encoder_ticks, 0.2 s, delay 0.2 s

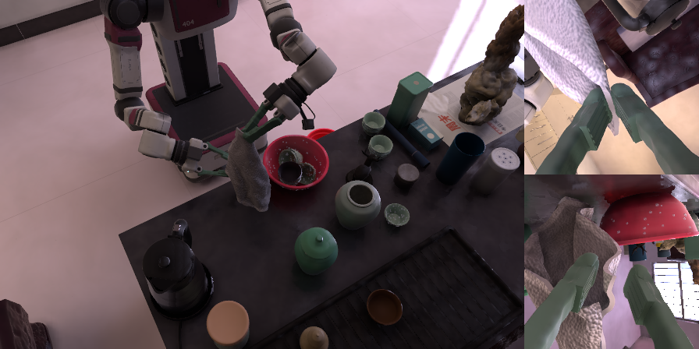R joints 16 19 112 65 -69 -13, 526 -139 97, 53 77 -36, -68 64 36, 24. L joints 81 0 53 66 -86 -67, 601 -114 300, 6 -87 -49, 92 -14 35, 2. Torso joints 370. Camera 1111 -378 1021, -47 28 -84, 50 86 0
2228,2266,3321,2789,1265,1905,24,2966,2054,2646,2795,1066,1288,2,370

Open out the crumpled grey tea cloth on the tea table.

2228,2267,3321,2790,1265,1905,0,2966,2054,2646,2795,1065,1287,0,370
